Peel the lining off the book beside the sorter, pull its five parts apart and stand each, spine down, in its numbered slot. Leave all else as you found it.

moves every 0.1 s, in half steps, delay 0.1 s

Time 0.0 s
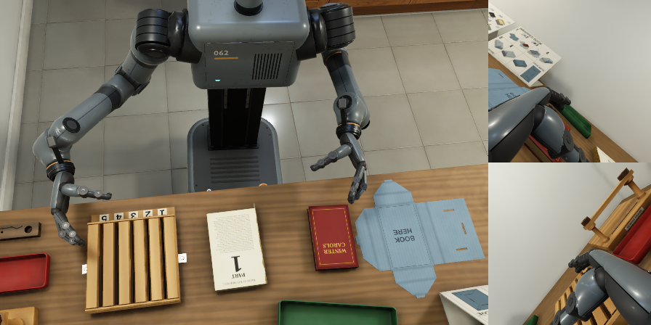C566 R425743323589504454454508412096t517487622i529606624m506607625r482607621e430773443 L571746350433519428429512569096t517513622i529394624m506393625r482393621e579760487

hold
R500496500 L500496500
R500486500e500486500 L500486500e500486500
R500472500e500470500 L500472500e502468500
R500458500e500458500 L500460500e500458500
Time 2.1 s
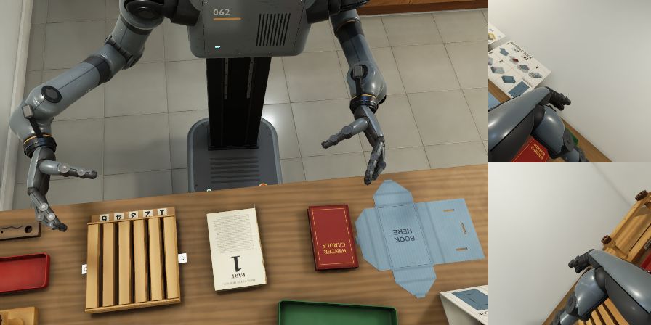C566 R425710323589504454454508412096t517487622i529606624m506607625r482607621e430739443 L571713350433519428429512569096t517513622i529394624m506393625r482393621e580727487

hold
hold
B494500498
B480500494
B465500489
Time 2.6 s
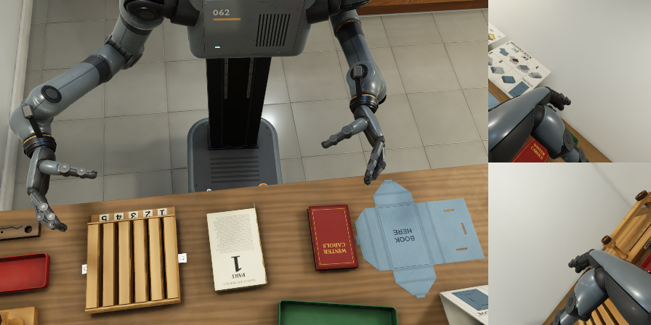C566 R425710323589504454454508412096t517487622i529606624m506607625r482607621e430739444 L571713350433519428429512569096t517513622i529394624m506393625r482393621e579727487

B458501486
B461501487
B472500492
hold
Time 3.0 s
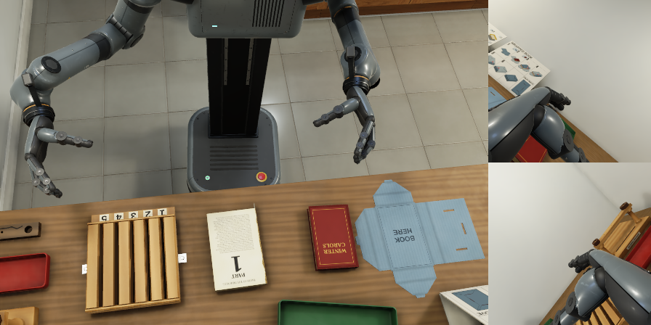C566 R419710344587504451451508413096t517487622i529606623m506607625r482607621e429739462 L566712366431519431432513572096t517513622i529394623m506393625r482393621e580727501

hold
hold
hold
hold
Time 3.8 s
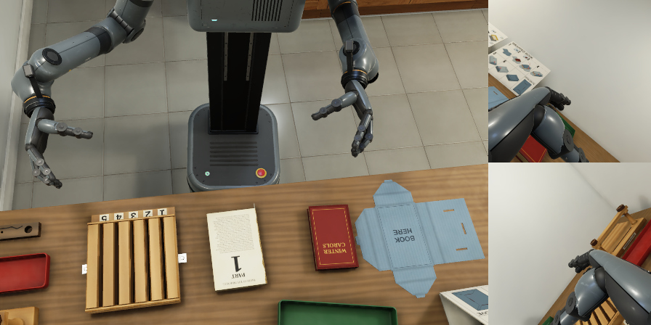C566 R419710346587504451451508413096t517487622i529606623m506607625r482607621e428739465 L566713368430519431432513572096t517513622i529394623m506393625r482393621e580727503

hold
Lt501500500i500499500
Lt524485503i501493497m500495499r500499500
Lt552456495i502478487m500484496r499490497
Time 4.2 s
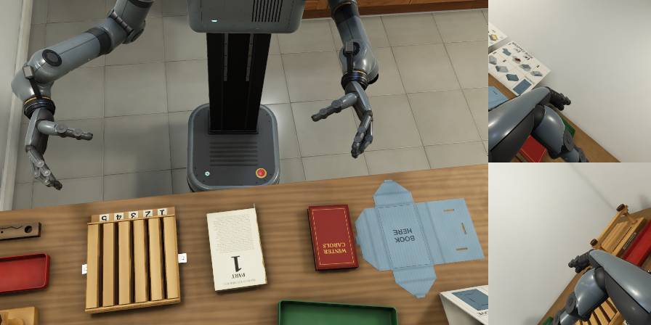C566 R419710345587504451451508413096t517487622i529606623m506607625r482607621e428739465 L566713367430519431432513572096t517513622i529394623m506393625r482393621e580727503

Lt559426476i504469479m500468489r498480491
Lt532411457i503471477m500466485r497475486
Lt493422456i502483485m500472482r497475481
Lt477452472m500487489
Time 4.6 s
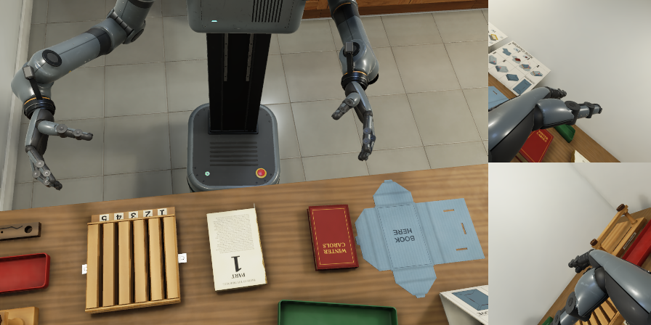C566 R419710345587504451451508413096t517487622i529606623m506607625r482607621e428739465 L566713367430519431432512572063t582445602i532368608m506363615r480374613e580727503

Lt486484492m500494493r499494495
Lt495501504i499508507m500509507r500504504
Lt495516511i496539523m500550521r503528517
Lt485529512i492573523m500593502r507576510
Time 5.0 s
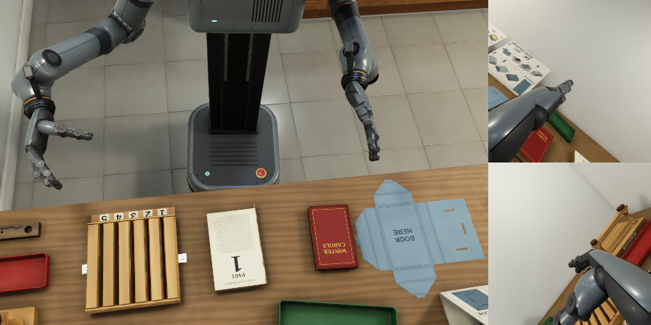C566 R419710345587504451451508413096t517487622i529606623m506607625r482607621e428739465 L566713367430519431432512572027t564401577i532365605m506351605r479361602e580727503

Lt473541506i493573512m500592464r508592473
Lt468541497m500556454r505568449
Lt476529495
Lt487514494
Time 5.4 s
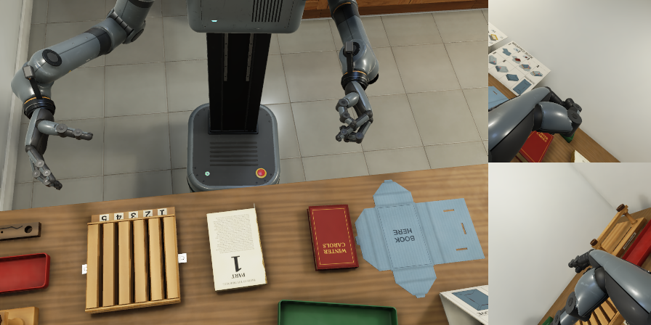C566 R419710345587504451451508413096t517487622i529606623m506607625r482607621e428739465 L566713367430519431432512572000t539440587i524444627m506454587r487456587e580727503

Lt490507495i500498500m500501495r500500495
Lt490504495m500500496
L500496498500500504500t491504495i501492503
L502490494497500514500t491503495i501489504
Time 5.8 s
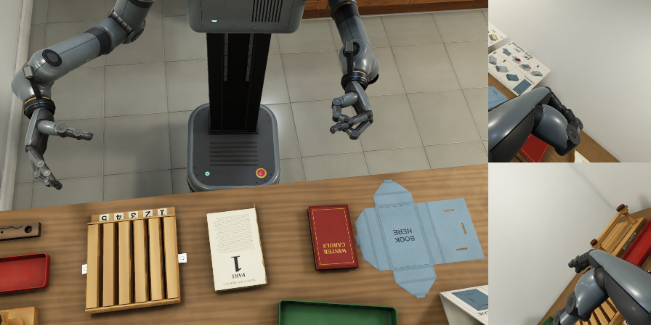C566 R419710345587504451451508413096t517487622i529606623m506607625r482607621e428739465 L566713367430519431432512572000t534454586i523461620m506456576r487460567e580727503

L505482486495498526500t492504496i501488505e507510486
L507472480492498540500t492504495i501487505e511514478
L509464474492498552500e509520472
L515460471491498564500t492504496e510524464
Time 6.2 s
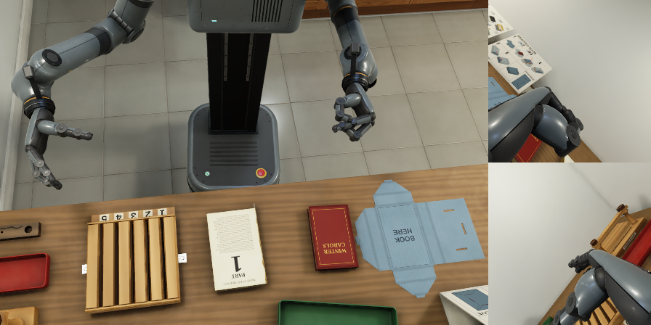C566 R419710345587504451451508413096t517487622i529606623m506607625r482607621e428739465 L567708364429504430430502571000t534456586i523463619m506456575r487460567e581729500

L522458465490500578500t493504496i501485506e512528457
L528460459490502588500e512530449
L534464454491504596500t493504496i501484506e513530441
L539472446495506606500e513530435
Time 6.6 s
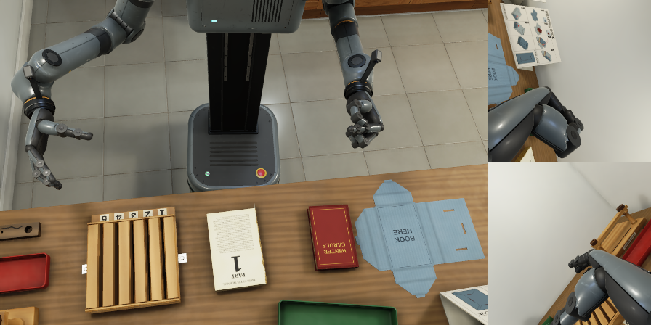C566 R419710345587504451451508413096t517487622i529606623m506607625r482607621e428739465 L571698357439461431438470572000t535456585i523464619m506456575r487460567e583735491

L543484438497508614500t494505495e513528427
L541498430498512620500i501483506e516524423
L536518422504514626500e518520417
L524534411508516629500t494504496e518516411
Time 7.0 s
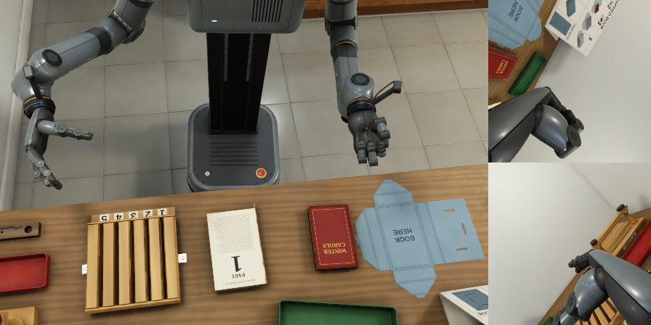C566 R419710345587504451451508413096t517487622i529606623m506607625r482607621e428739465 L582693344484425436484438577000t535457585i523464619m506456575r487460567e586741476

L509552404514516629500t495503496i501487504e518510407
L491562399518516629500t498502498i500495502e519504403
L471572401522514627500t498501498i500498501e517498401
L452578404528512625500t498500498e515492399
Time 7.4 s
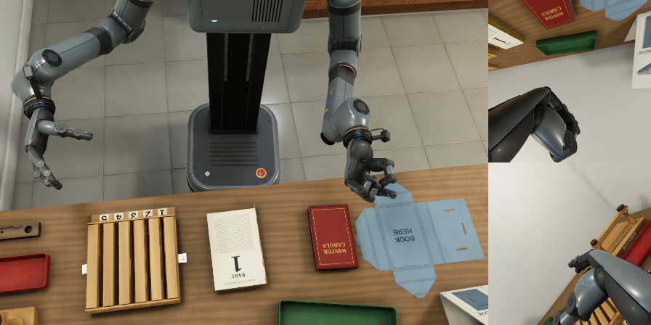C566 R419710345587504451451508413096t517487622i529606623m506607625r482607621e428739465 L586703324543445429551450570000t529459582i524451625m506456575r487460567e588744456

L434580409534508622500t497499498i500502499e513484398
L420578420539504614500e511476400
L411572434543500604500t498498498i500501500e509472404
L406566448546496596500t499499499i500497501e504468408
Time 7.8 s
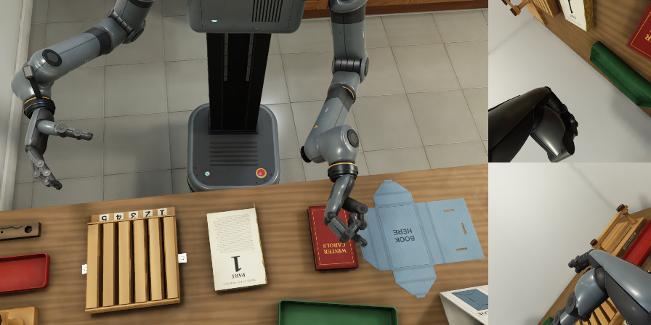C566 R419710345587504451451508413096t517487622i529606623m506607625r482607621e428739465 L574722304561512422579497561000t526459582i523453624m506456575r487460567e589741434

L406558460548490588500t500499499i500498501e502462414
L411548472548486578500t499499499e500460420
L421536482547482568500i500501500e499458428
L430528491545478558500t499499499e497458434
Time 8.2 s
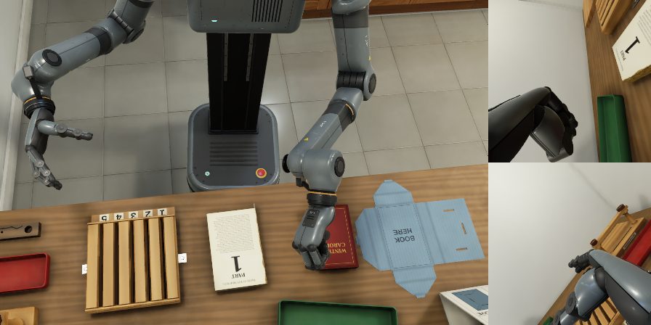C566 R419710345587504451451508413096t517487622i529606623m506607625r482607621e428739465 L554737295539570440566524571000t525458581i524451624m506456575r487460567e589734416

L438520497544476550500e495458442
L448516502540476542500t499499500i500501500e494460450
L458508502536478534500e494464458
L466504504531478525500e494468464
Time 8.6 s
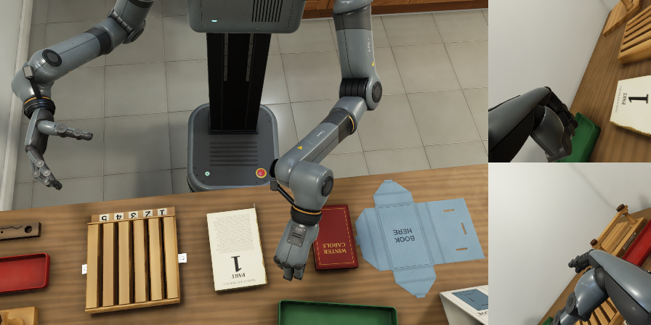C566 R419710345587504451451508413096t517487622i529606623m506607625r482607621e428739465 L539743295515595471543520588000t524457581i524452624m506456575r487460567e588725403

L474502505525480519500e495472470
L482500503521484515500e497476478
L488498503516488511500e497482484
L492498504510492506500e498488490
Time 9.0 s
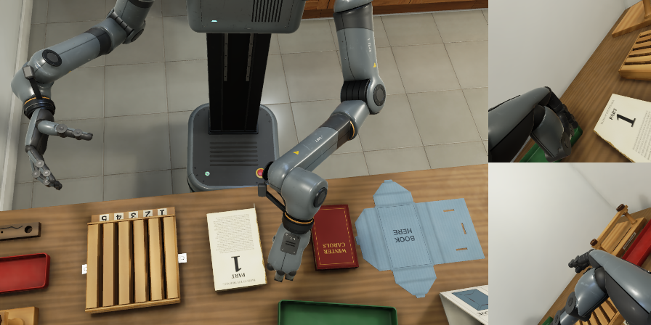C566 R419710345587504451451508413096t517487622i529606623m506607625r482607621e428739465 L533744297502600492527507596000t523457581i523453624m506456575r487460567e587719396

L496500502504496504500
hold
hold
R524508495498492508500t500502501i500498501m500497500r500497500 L500502498
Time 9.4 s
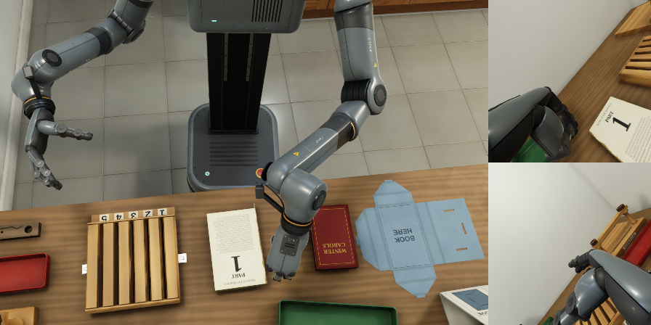C566 R419710345587504451451508413096t517487622i529606623m506607625r482607621e428739465 L532743297499600497523504597000t523457581i523453624m506456575r487460567e586717395

R553518488497484518500t500508502i499492501m500492500r501492500 L498504498
R577524482495478528500t500503501i500497501m500499500r500495500 L498506498
R593528478493472532500t500518503i499490502m500493500r500494500 L498506498
R599532479492470534500t500505500i500496500m500496500r500497500 L498506498
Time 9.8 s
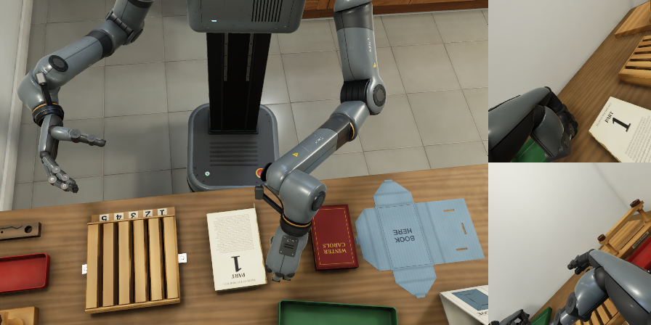C566 R429714343591514460459501409092t517492623i528600625m506602625r483601621e428739464 L531744297499600496523504597000t523457581i523453624m506456575r487460567e586717395

R601534479492470536500r500496500 L498506498
R599534477492470536500t500503500i500499500 L498506498
R599536477492472538500t501520501i499490501m500493500r500499500 L500506498
R597540475492474540500t500498500i500501500m500499500 L500506496
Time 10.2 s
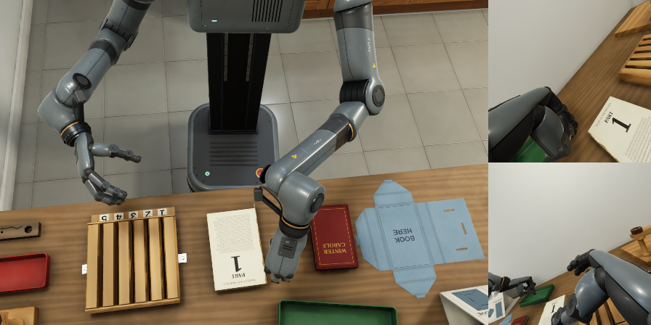C566 R451722339591535479483487402081t517499624i528596625m506598625r483597621e424739457 L531746296499600496523504597000t523457581i523453624m506456575r487460567e585718395

R595542474494474542500 L498506496
R591544474496478546500 L498506498
R585544476494482548500i500502499m500501500e499496442 L498506498
R583542484490486548500 L498506498
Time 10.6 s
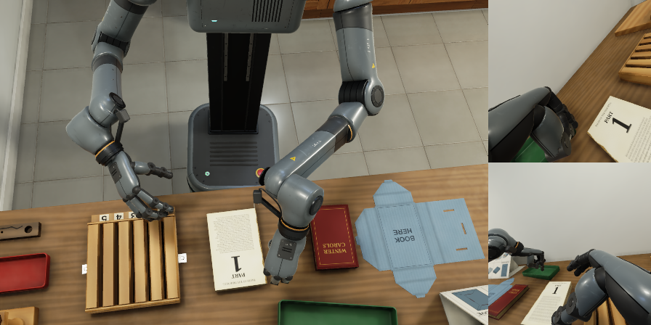C566 R471732334578562494507481402081t517499624i528596625m506597625r483597621e421737445 L531747296499600496523504597000t523457581i523453624m506456575r487460567e585718395

R586540494484486547500 L498504498
R594534508476484541500 L498504500
R601526517470482535500 L498506500
R607520521467480530500 L498506498
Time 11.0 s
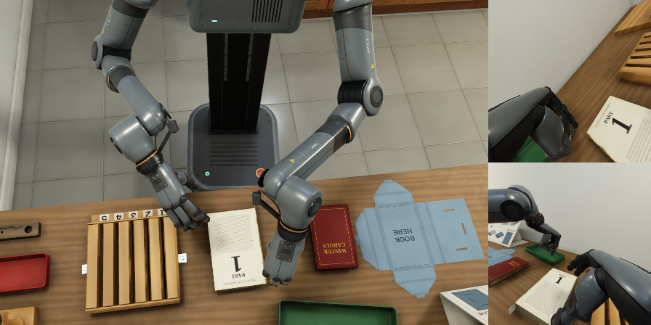C566 R489742333554584493526476406082t517498624i528596625m506597625r483597621e423738437 L530748295499600496523504597000t523457581i523453624m506456575r487460567e584718395

R607518521465478526500 L498506498
R609518523463476524500 L498506498
R605516523463478522500 L500506498
R591514520469482519500 L498506498
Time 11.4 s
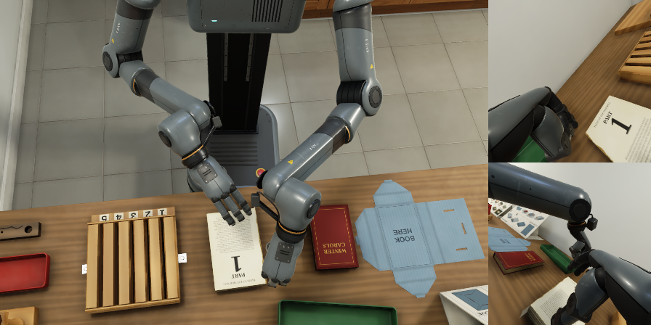C566 R511746337538590478546461421082t517498624i528596625m506597625r483597621e431741435 L530750295499600496523504597000t523457581i523453624m506456575r487460567e583718395

R569510517477486513500 L498506498
R538506510486492507500
R512502503
hold
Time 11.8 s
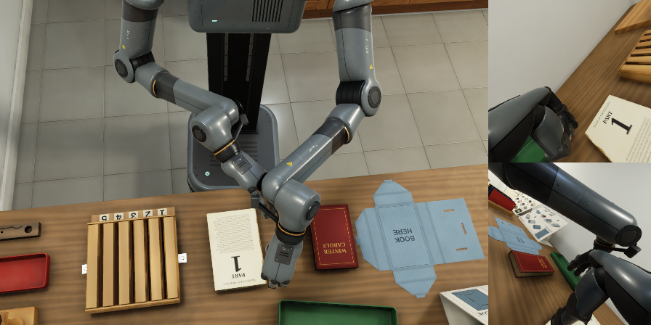C566 R526748340531588465559453434082t517498624i528596625m506597625r483597621e438743434 L530751294499600496523504597000t523457581i523453624m506456575r487460567e583718395

hold
hold
hold
R496528496 L501530486
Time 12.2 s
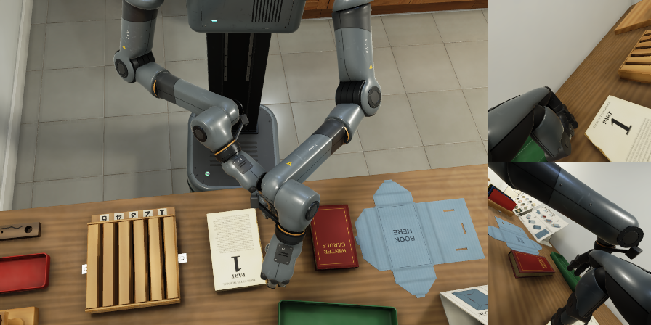C566 R526748340531588465559453434082t517498624i528596625m506597625r483597621e438743434 L529751294499600496523504597000t523457581i523453624m506456575r487460567e583718395

R494556494 L501560472
R492570492 L500574466
R492566490500502500500 L500572468500502500500
R496556492 L501564482
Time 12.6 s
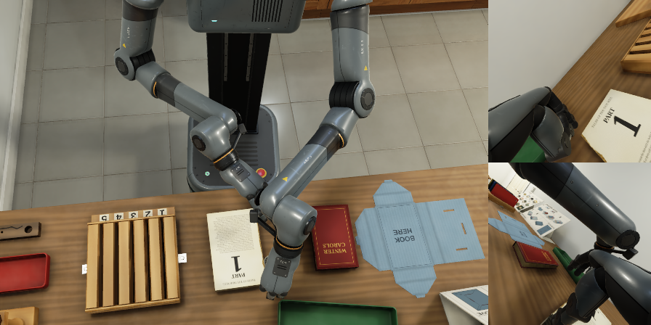C566 R525759338531588465559453434083t517498624i528596625m506597625r483597621e438743436 L530763289499600497523503597000t523457581i523453624m506456575r487460567e579718394

R500546496 L500552494
R502530494 L500534506
R501514488 L499516512
R501502482 L497506518
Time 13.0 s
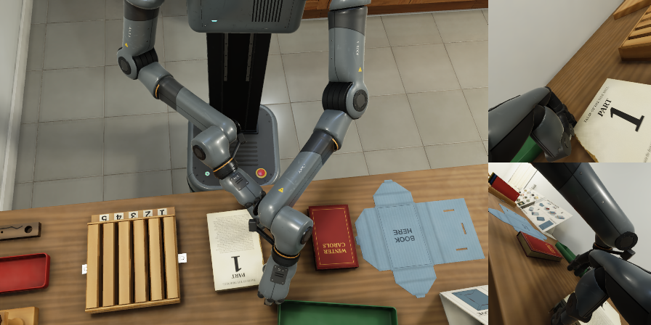C566 R525768337531588464558453434083t517498624i528596625m506597625r483597621e439744438 L530772288499600497524503597000t523457581i523453624m506456575r487460567e575718393

R503500480 L497502520
R503498480 L497502524
R503498482 L497500522
L495502516
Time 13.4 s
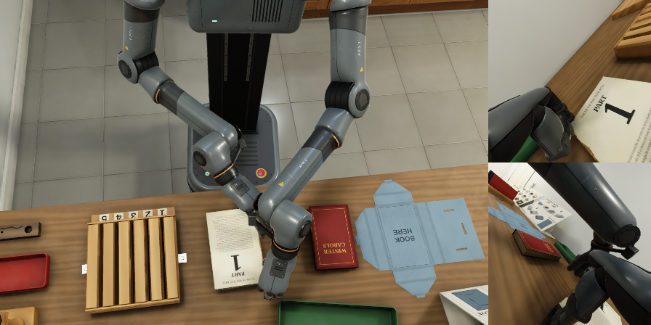C566 R526768333531588465558453433088t519493623i528596625m506597625r483597621e440743434 L530772291499600496524504597000t523456581i524446626m506456575r487460567e577721396

R500500492t497507501 Li499506498
Rt496510501 Li499508498
Rt495512502 Li499509497
Rt495513502 Li499511497
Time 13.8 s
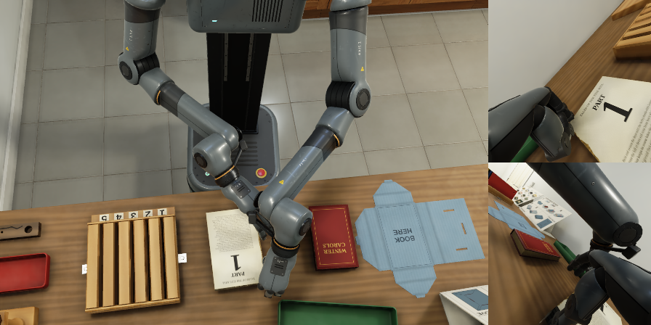C566 R526768332531589465558454433090t520490622i528596625m506597625r483597621e441743433 L530772292499600496523504597000t523456581i524443627m506456575r487460567e578722397

R498500494t494513502 L494504508i499514496
Rt494515502 L494504510i499515495
R498500494498496500500t494516502 L496504510502498500500i499517494
R498500496498494500500t493517502 L499504512502496500500i499517494
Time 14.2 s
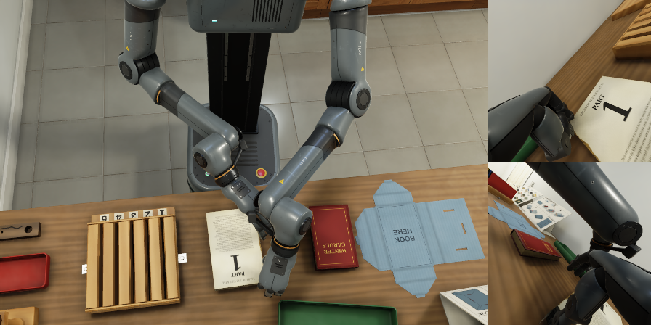C566 R526768332531589466558454433090t519491622i528596625m506597625r483597621e441743433 L530772292499600496523504597000t523456581i524443627m506456575r487460567e578722397

R496500496496492500500t493518502 L501506514502496500500i498518494
Rt493520502 L501504516502496500500i498519493
Rt492521502 L499504514i498520492
R498500492496496500500t492521502
